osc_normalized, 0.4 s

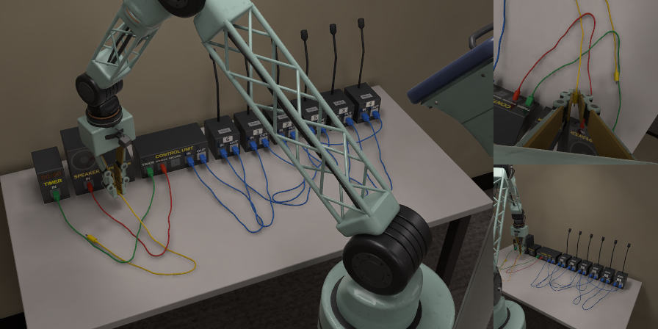R 463 -645 78, 0 1 -100, 96 30 1, 12. Base. Camera 625 729 1317, -28 -70 -65, -93 37 0

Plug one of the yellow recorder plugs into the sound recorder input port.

[-0.162, -0.246, -0.068, 0.000, -0.004, -0.393, 1.00, 0.000, 0.000, 0.000]
